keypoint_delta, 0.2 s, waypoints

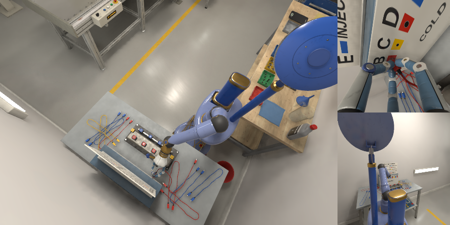R -10 1116 12, -35 56 -75, 45 80 39, 5, tips 0 -6 144, 11 6 145, -12 2 144. Base. Camera 1315, 7 92 38, 100 -7 0

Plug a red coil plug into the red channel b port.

R497500494493491496504509505t498506497i469487475m537493470 B500500500
